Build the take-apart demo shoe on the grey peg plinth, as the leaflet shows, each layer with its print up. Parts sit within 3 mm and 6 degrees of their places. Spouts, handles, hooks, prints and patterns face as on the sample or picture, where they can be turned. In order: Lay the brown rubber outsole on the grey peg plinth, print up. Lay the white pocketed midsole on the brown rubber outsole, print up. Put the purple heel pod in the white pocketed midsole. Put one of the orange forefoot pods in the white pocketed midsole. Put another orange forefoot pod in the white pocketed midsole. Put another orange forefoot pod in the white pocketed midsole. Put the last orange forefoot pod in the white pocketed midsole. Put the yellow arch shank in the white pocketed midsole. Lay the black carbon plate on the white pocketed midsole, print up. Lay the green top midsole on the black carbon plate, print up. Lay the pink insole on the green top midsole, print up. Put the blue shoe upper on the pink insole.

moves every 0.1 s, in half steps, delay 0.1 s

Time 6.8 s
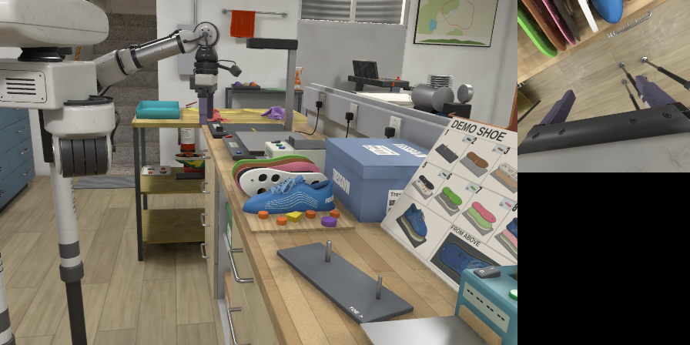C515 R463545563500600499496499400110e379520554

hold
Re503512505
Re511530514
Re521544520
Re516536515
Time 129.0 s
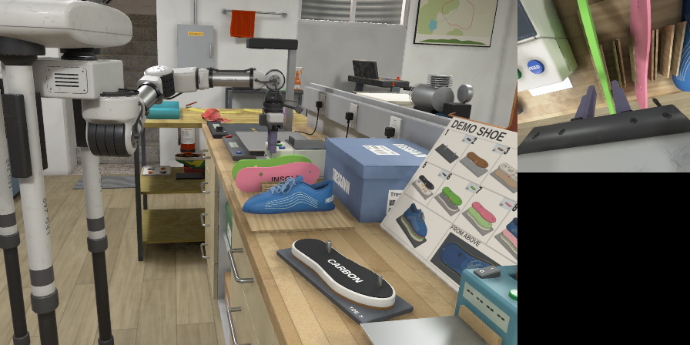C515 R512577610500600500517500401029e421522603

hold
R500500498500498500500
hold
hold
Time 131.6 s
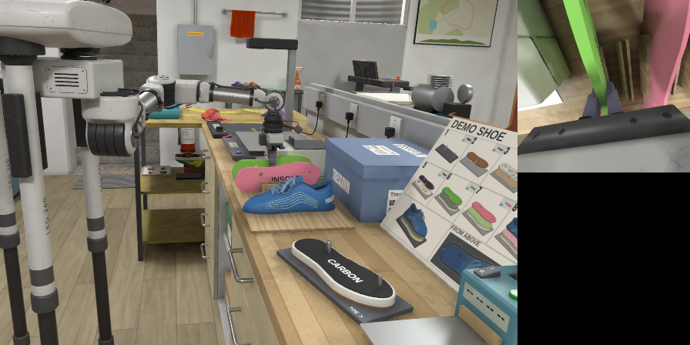C515 R512593610500600501518501402012e421529605

R500464498
R502444498
R504426491500502500500e504462489
R507416478500506500500e509454486
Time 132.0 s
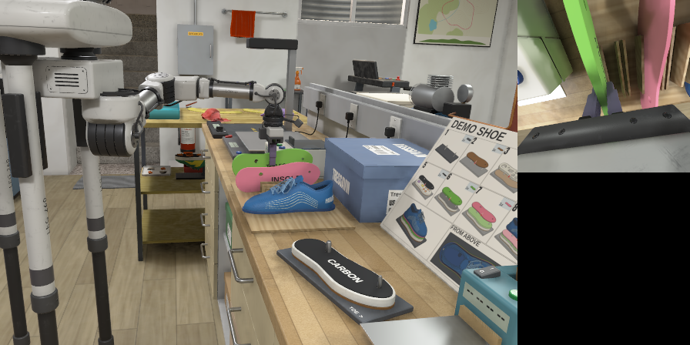C515 R512586610500600501518501402012e421526604

R513420458500512500500
R519430440500518500500
R525448422500522500500
R530464409500526500500e536478486
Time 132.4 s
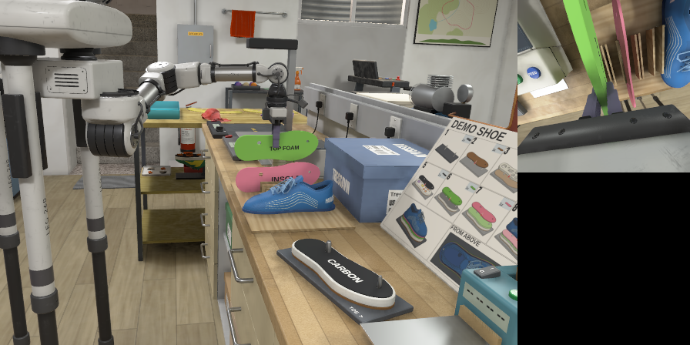C515 R515569602500600501510501400012e424518602

R533480402500528500500e542482484
R532488398500530500500e545488483
R532494398498530500500e552496484
R534498398498530500500e555496481
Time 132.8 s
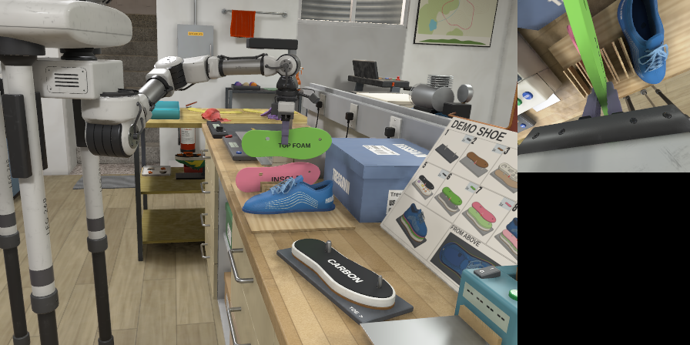C515 R521564581500600501489501401012e432514598

R534500398500530500500e559498478
R534502396500530500500e562500476
R534504398500530500500e563500471
R534506398500530500500e564502467
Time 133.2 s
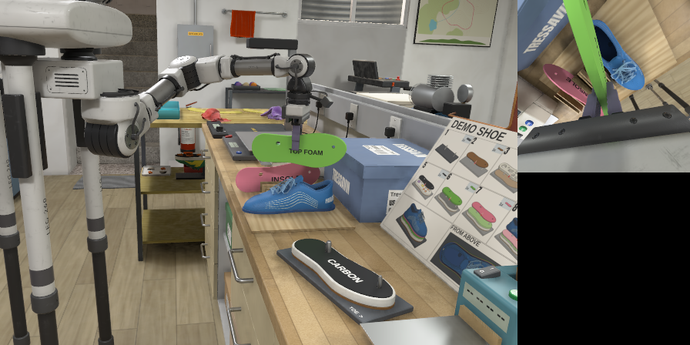C515 R528564559500600501467501405012e445514594

R534504398500530500500e565502462
R534504398498530500500e567506460
R534508398498530498500e568508456
R534510398500530498500e566508450
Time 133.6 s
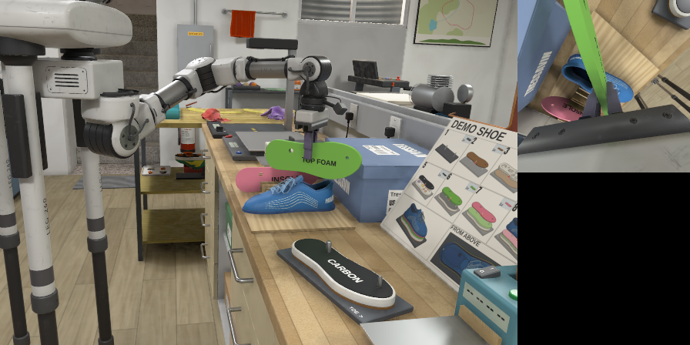C515 R536565537500600501447500415012e459514585

R534512396500530500500e567510444
R534516396500530500500e566512440
R534520398500530498500e563514436
R534522398500528498500e561518433
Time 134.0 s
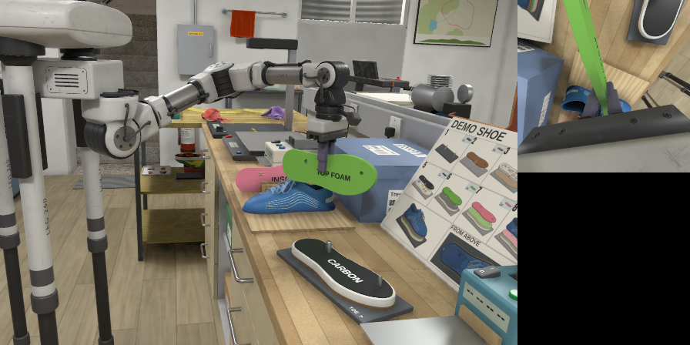C515 R543567515500600501430500429012e474516573

R534522398498528500500e559520427
R534522398500530500500e556520422
R534522400500530498500e549520419
R531524405500528498500e543518418
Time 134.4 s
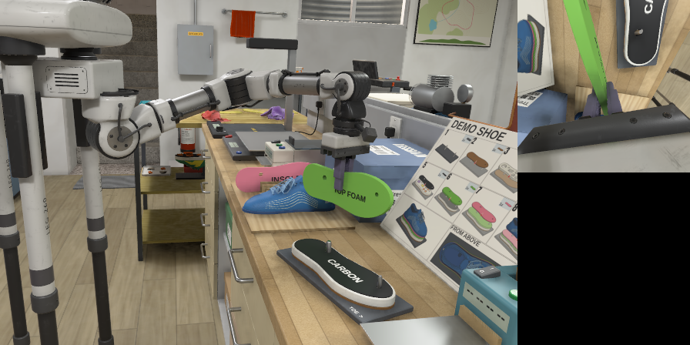C515 R550572493500600500416500446012e486520558

R527522420500522500500
R521520438500518500500
R512516462498512498500
R506510482
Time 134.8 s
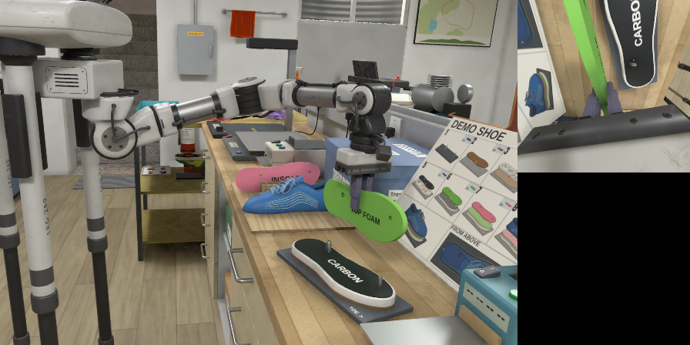C515 R555577475499600501408500462012e494524542

R503504495
R502502500500500500500
hold
hold
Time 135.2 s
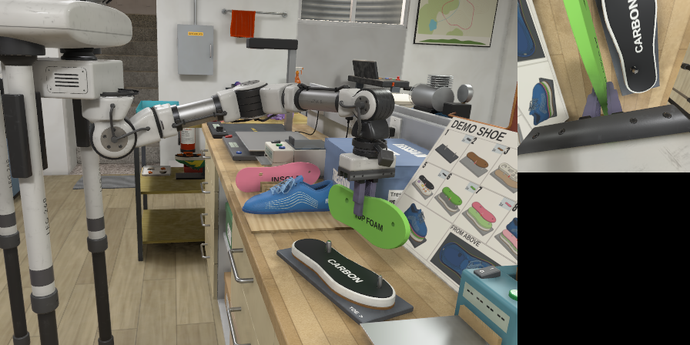C515 R556579473500600500407500464012e495526540

R498500500
hold
R500500500
hold
R500502500500500502500
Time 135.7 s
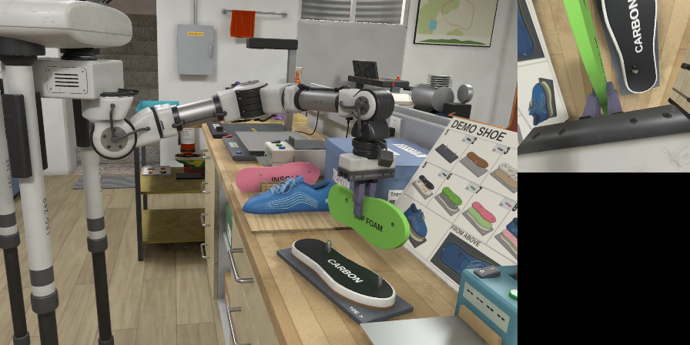C515 R556579473500600500407500464012e495526540

R502512500497500507500
R506526501494500512500
R509544502490500519500
R510558500488502521500e514544480
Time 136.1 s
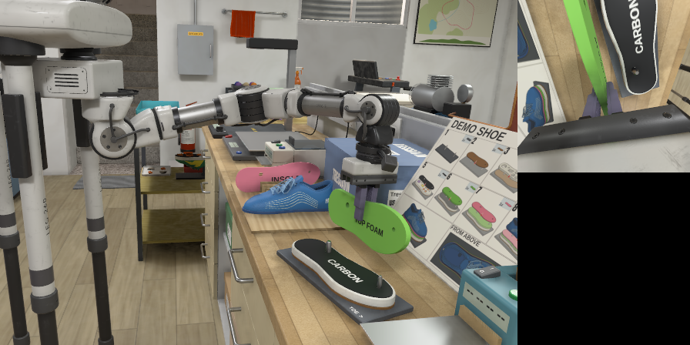C515 R557582473494600497407493464012e496528539

R508558500491502516500e511538483
R504550501496500509500e505528493
R500532500e503518497
R500516500500500500510
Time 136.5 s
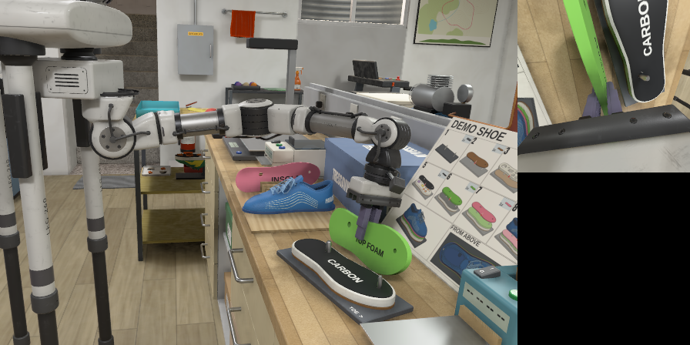C515 R558594473483598492408481465012e498537536

R500506500500500500507
hold
hold
hold
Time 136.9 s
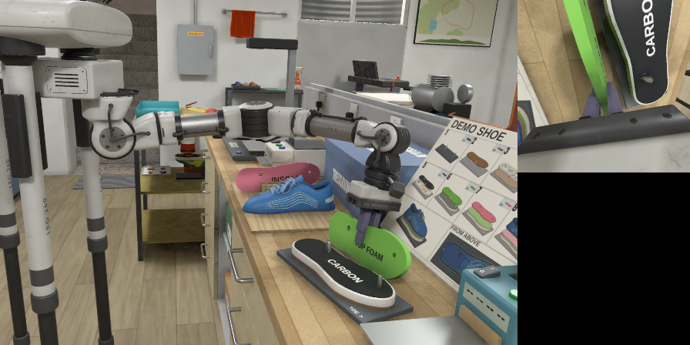C515 R558595473483598492408481465018e498538536

hold
hold
R500506500500500498500
R498516500502500498500
R494530501503500497500
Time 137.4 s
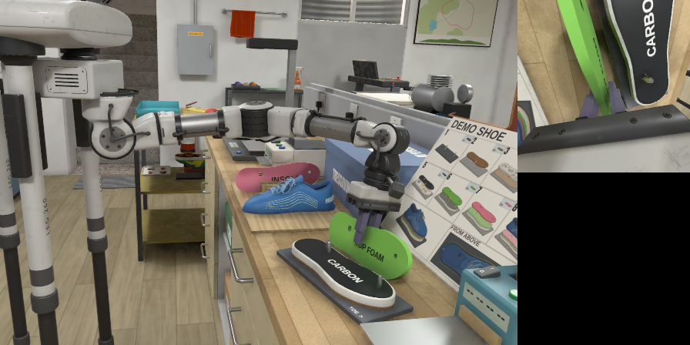C515 R558596473484598492408482465019e498538536

R494538499503500497511
R496534501503500497500
R500524502502500498500
R502512502502500498500
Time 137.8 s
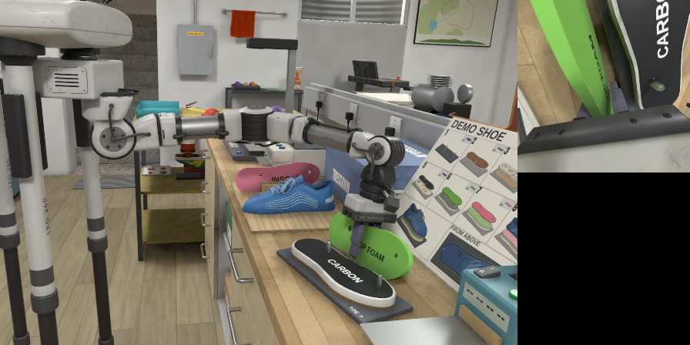C515 R557603473486599495408485465030e498541538

hold
hold
R500500500
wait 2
R507502503503500493516
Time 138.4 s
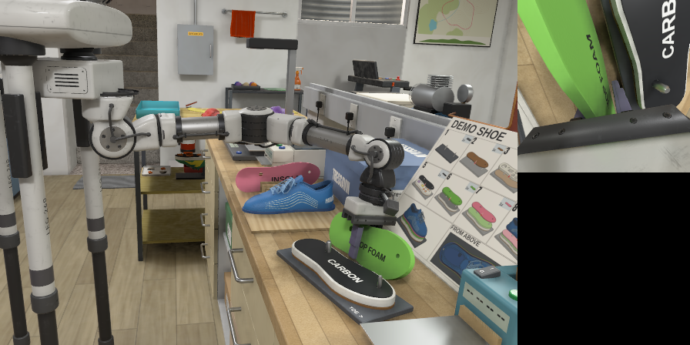C515 R557604473487599495408486465030e498542538

R516504507505500487532
R523508509505500487500
R525510511506500488540e501492496
R523510509504500489540
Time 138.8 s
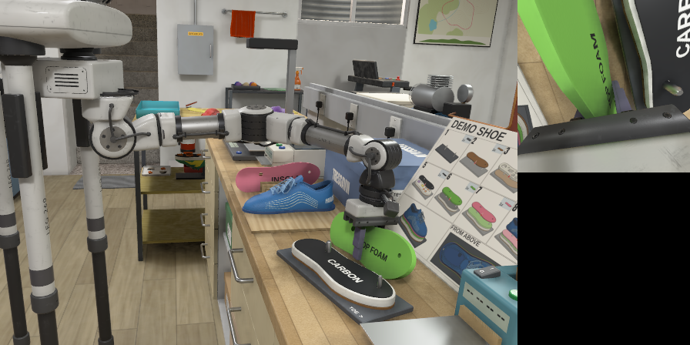C515 R561605475494600498407494464035e498541539

R515506505504500489540
R509504504503500493528
R509502504500500498521
R511502504
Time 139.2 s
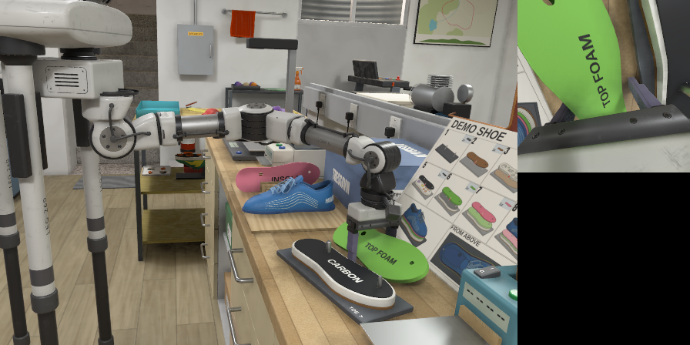C515 R564606476500600500407501465091e498540538

R511500504500500500514
R511500504
R509500504
R507500503
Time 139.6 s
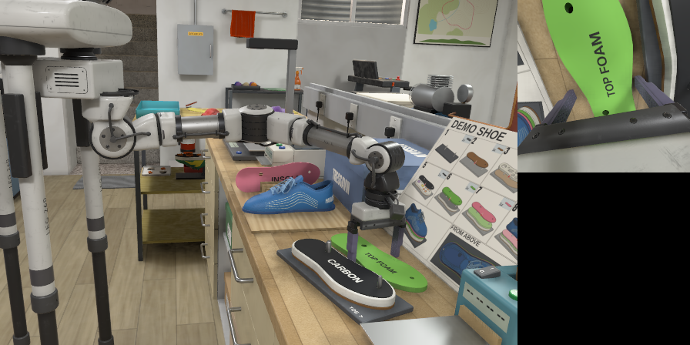C515 R566607477500600500407500464106e498541537

hold
hold
hold
R493502495500496500485
R488506492502492500471
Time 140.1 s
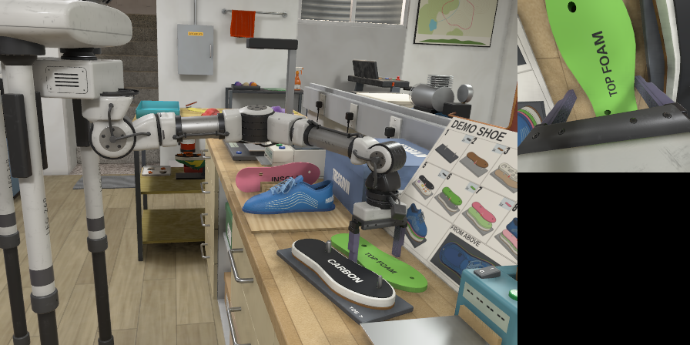C515 R567607477500600500407500464106e498541537

R490504494
hold
hold
hold
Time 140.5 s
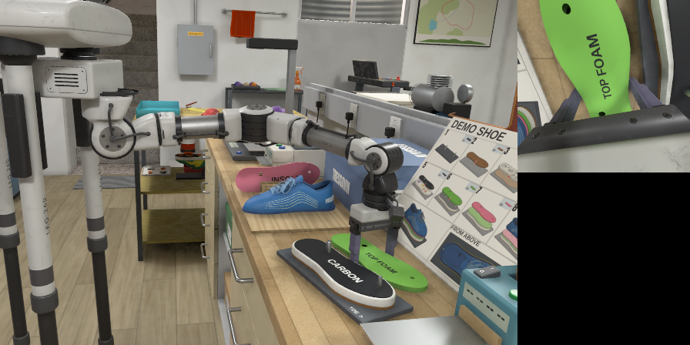C515 R565607476500600501408501461083e498541537

hold
hold
R502498500500500500497
R500494500
R495480495
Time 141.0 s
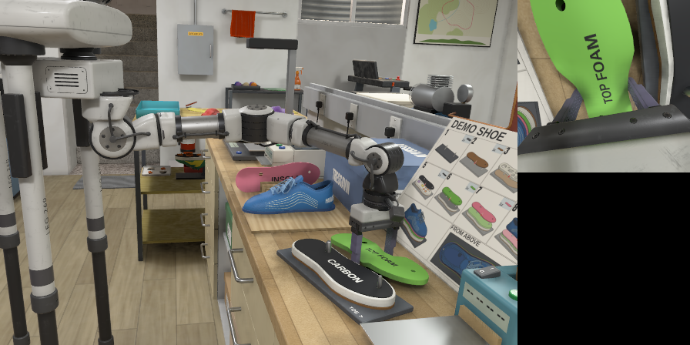C515 R565607476500600501408500461079e498541537

R490466492
R482454484500498500500e496470501
R472450476e494462501
R461450466500498500500
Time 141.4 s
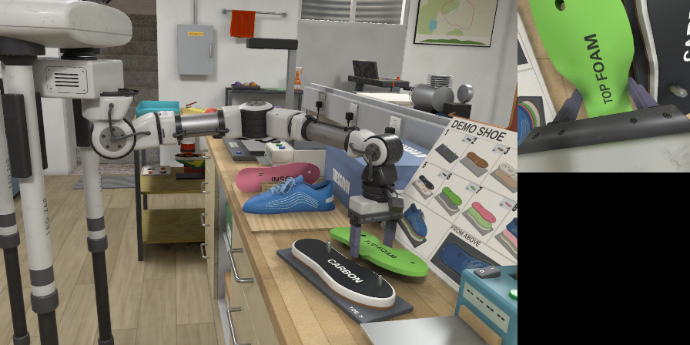C515 R563601474500600501408500461079e498537537

R452456460500496500500
R449466456
R447474455500496500500
R446486453
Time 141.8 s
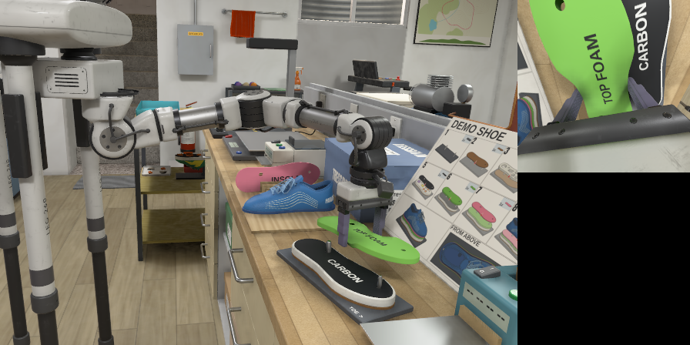C515 R554591466501600501409501459079e497531537

R449496454500498500500e500488490
R459504462500498500500e501490487
R467508471
R479508482
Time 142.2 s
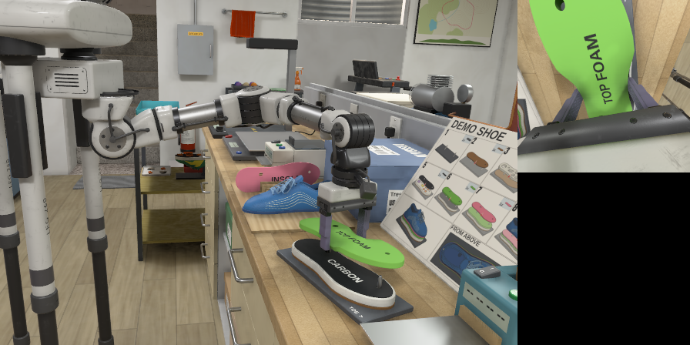C515 R543590457501600501410501457079e497529535

R490508492
hold
hold
R500500500500498500500
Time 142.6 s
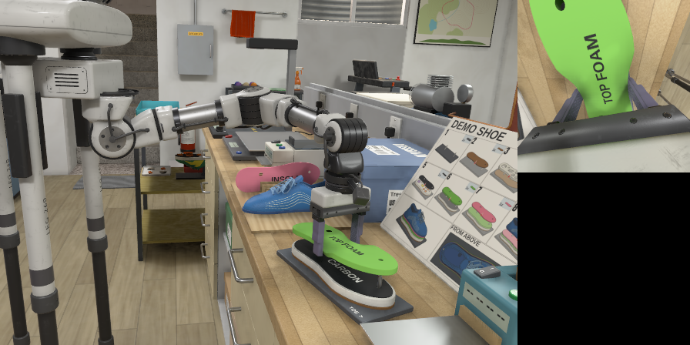C515 R540591454501600501410501457079e497529535

hold
hold
R502502500502500502500
R502506502504500501500
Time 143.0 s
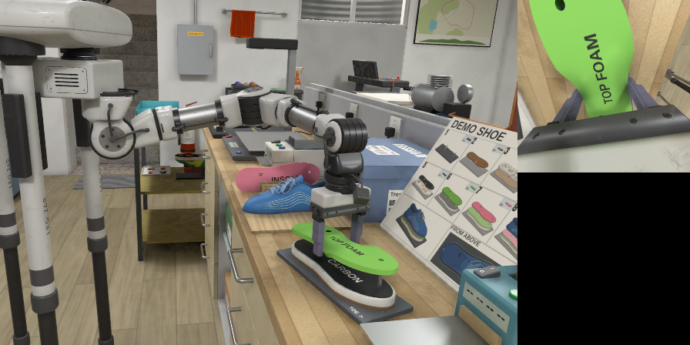C515 R540591454501600501410501456079e497529535

R500512502506500501500
R500516502509500502500
R502516500
R502516500504500499500
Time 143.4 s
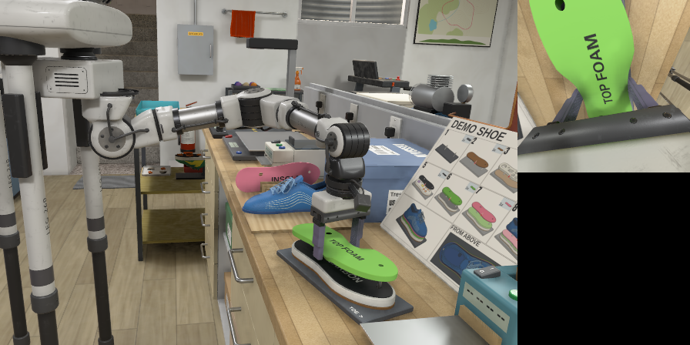C515 R540594455500600505410502456079e498530532

R500516502
R500516500
R500512500
R500508500
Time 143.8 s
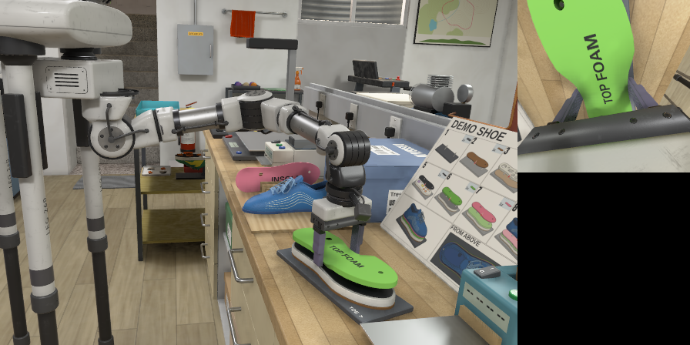C515 R540597455500600507410503456079e498532531

hold
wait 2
R500500500500500500515
hold
hold
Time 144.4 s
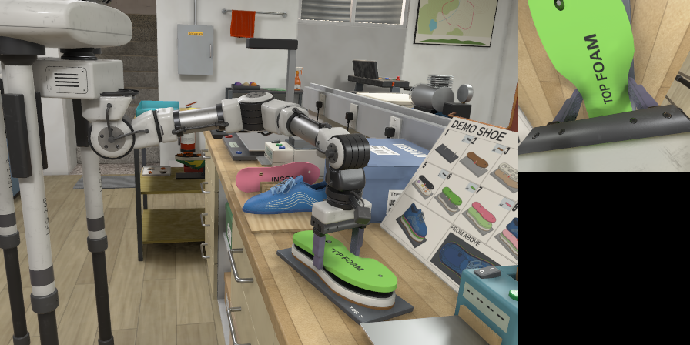C515 R540598455500600507410503456079e498532531

hold
hold
hold
R500494500
R498484500
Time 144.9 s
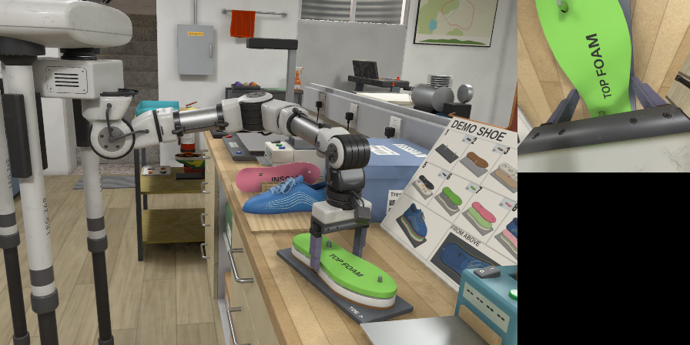C515 R540598455500600507410503456094e498532531

R496472511500496500500e494478510
R494462526500492500500e489472525
R491460549500486500500e484472547
R486464573498480500500e477474569
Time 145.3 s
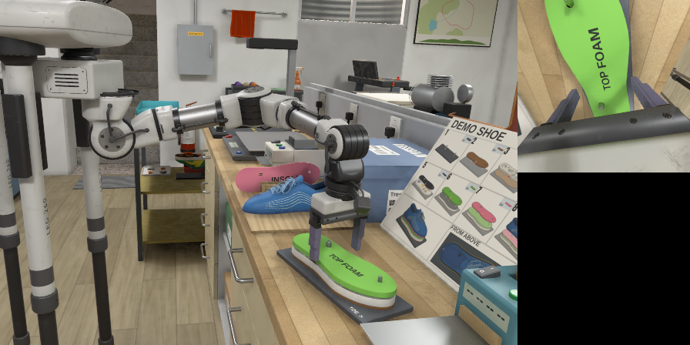C515 R540593457500600507412503454094e497528534

R484470592498476500460e468476585
R480476601498472500460e461480591
R479480605500470500460e455482590
R479484607500470500500e450482587
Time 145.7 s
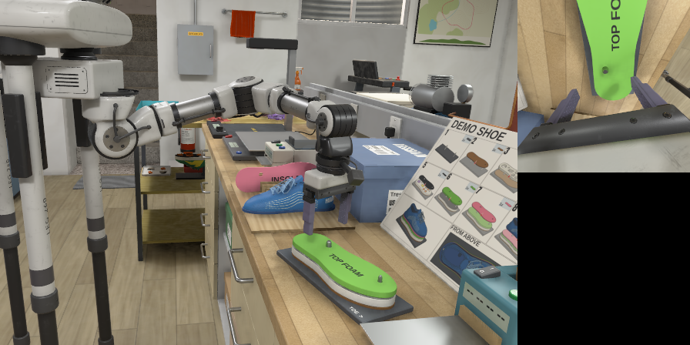C515 R536586475499600505421503439094e491523551

R479484607498470500460e445484584
R479482607498470500460e440484579
R479482607500470500468e437486574
R479482605500470500500e434486569
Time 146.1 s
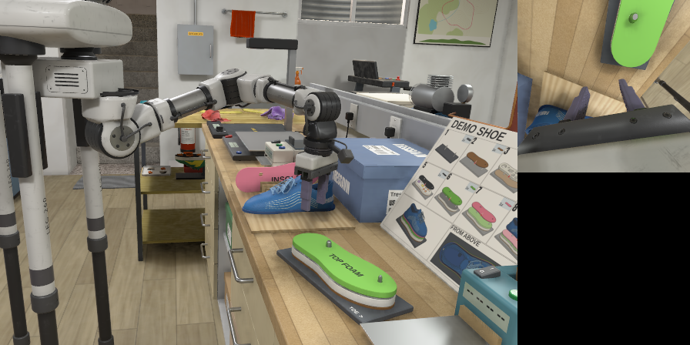C515 R532582498498600504436502423054e479520569

R479484605498470500500e430488563
R479484605498470500500e429490557
R479484605500472500500e428492553
R479486605500472500500e431494547
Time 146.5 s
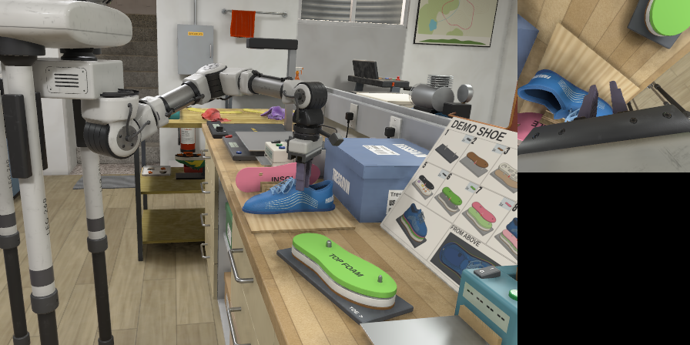C515 R528579521498600502455501411022e464517583

R481490605500470500500e430496543
R481492605500470500500e431498538
R481492605500470498500e432500534
R479494607500470498500e433500530
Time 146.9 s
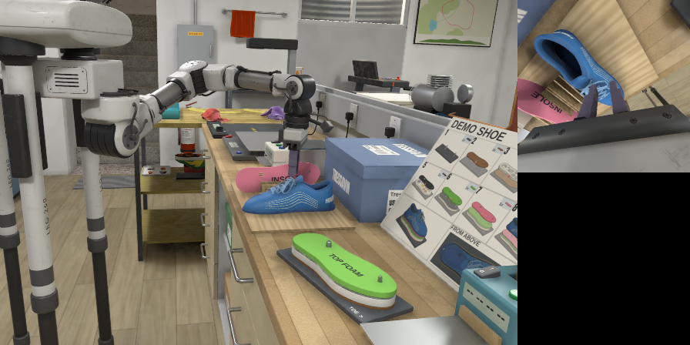C515 R524576544498600501476501403022e449516593

R479494607500470500500e436500525
R479494607500470500500e441500520
R481494605500472498500e446502516
R482494601500472498500e452502513
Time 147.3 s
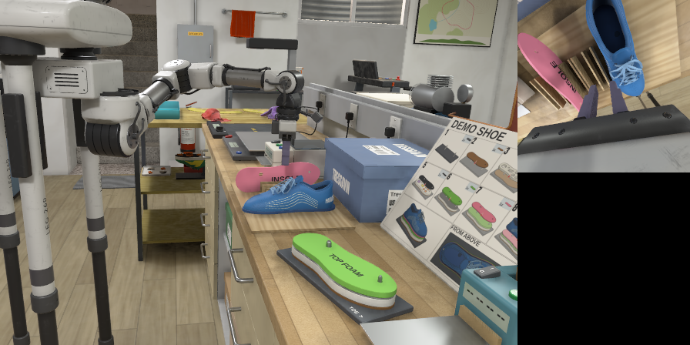C515 R520575567499600500498500400022e435517599

R483498588500476500500e463502508
R487504569500482500500
R491508543502488500500
R497510521502494500500
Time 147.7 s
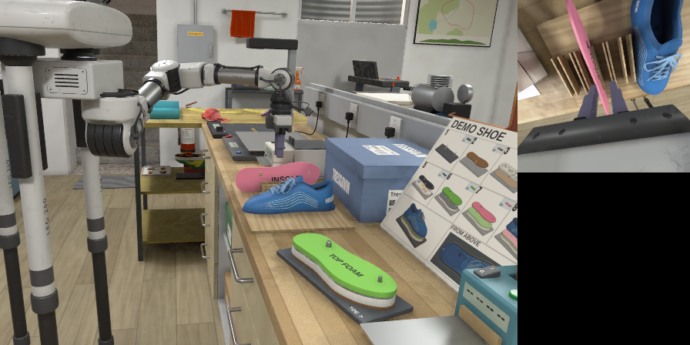C515 R516574585500600499515500401022e426518601

R499508506
R500506502500498500500
hold
R500500500500500500500
